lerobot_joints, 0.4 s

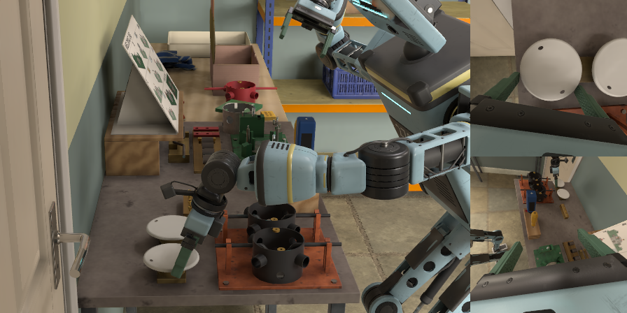R joints 65 80 23 134 -54 85 -24, 324 -281 1171, 45 61 -64, 89 -24 40, 110. L joints 118 31 -93 54 -89 65 0, 735 277 868, 33 -13 -94, -39 -92 -1, 110. Torso joints 364. Camera 950 1637 1630, -21 -91 -37, -98 22 2
{"right_j1.pos": 65.0, "right_j2.pos": 80.3, "right_j3.pos": 23.3, "right_j4.pos": 134.0, "right_j5.pos": -54.4, "right_j6.pos": 85.3, "right_j7.pos": -24.2, "right_grip.pos": 100, "left_j1.pos": 118.5, "left_j2.pos": 30.8, "left_j3.pos": -93.1, "left_j4.pos": 53.7, "left_j5.pos": -89.1, "left_j6.pos": 65.2, "left_j7.pos": -0.3, "left_grip.pos": 100, "t1.pos": 363.7}

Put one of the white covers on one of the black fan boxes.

{"right_j1.pos": 65.0, "right_j2.pos": 80.3, "right_j3.pos": 23.3, "right_j4.pos": 134.0, "right_j5.pos": -54.4, "right_j6.pos": 85.3, "right_j7.pos": -24.2, "right_grip.pos": 100, "left_j1.pos": 118.4, "left_j2.pos": 29.9, "left_j3.pos": -93.0, "left_j4.pos": 52.4, "left_j5.pos": -89.0, "left_j6.pos": 65.4, "left_j7.pos": -0.9, "left_grip.pos": 96, "t1.pos": 363.7}
